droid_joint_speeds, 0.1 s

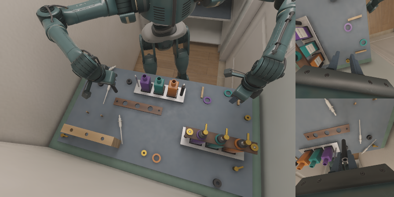R joints 121 65 -115 99 -65 100 55, 399 -341 223, -24 10 -97, -38 -93 0, 17. L joints 110 27 -116 73 112 -80 76, 560 180 180, 0 0 -100, -60 80 0, 32. Torso joints 427. Base. Camera 756 -176 783, -40 -2 -91, 16 98 -9

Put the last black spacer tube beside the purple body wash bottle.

[0.20, -0.11, 0.24, 0.56, 0.36, 0.03, 0.74, 0.90, 0.00, 0.00, 0.00, 0.00, 0.00, 0.00, 0.00, 0.71, 0.000, 0.000, 0.000, 0.00]
